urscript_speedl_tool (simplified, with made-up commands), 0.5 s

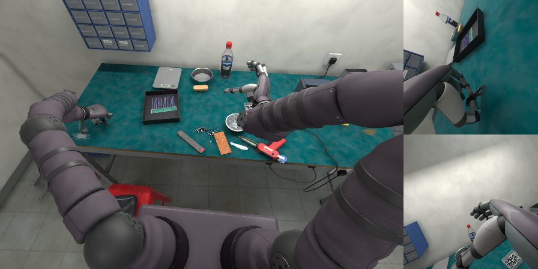R 136 451 559, -57 32 76, 66 -38 65, 114, tips 15 -24 137, 21 109 141, 4 109 141, -13 110 136, -28 111 118. L -551 830 656, -22 93 31, -79 2 -61, 3, tips 16 -27 122, 17 -54 123, 7 -36 71, -9 -34 62, -22 -34 55. Camera 868, 0 83 56, 100 0 0

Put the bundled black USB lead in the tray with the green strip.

right: speedl(in_tool([0.000, 0.000, 0.000, 0.00, 0.00, 0.00]), a=5)
right: rq_move(0)
right: set_thumb([0.000, 0.000, 0.000])
right: set_index([0.000, 0.000, 0.000])
right: set_middle([0.000, 0.000, 0.000])
right: set_ring([0.000, 0.000, 0.000])
right: set_little([0.000, 0.000, 0.000])
left: speedl(in_tool([0.013, -0.085, -0.064, 0.01, 0.00, 0.02]), a=5)
left: rq_move(255)
left: set_thumb([0.000, 0.000, 0.000])
left: set_index([0.000, 0.000, 0.000])
left: set_middle([0.000, 0.000, 0.000])
left: set_ring([0.000, 0.000, 0.000])
left: set_little([0.000, 0.000, 0.000])
